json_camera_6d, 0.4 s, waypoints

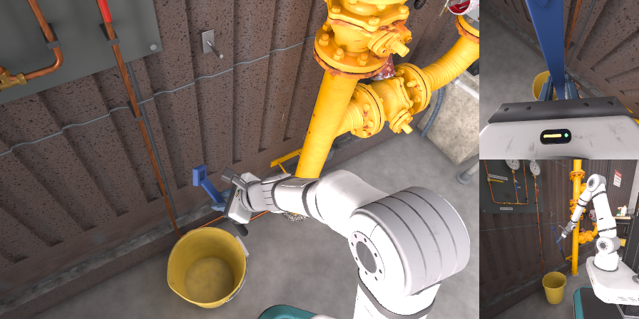R -52 106 926, -61 17 77, 30 -85 42, 22. Camera 1568, 2 -54 -84
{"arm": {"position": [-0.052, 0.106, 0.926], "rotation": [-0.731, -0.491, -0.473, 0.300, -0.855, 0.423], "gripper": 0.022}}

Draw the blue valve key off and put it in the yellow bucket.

{"arm": {"position": [-0.114, 0.168, 0.985], "rotation": [-0.784, -0.369, -0.500, 0.118, -0.879, 0.462], "gripper": 0.001}}
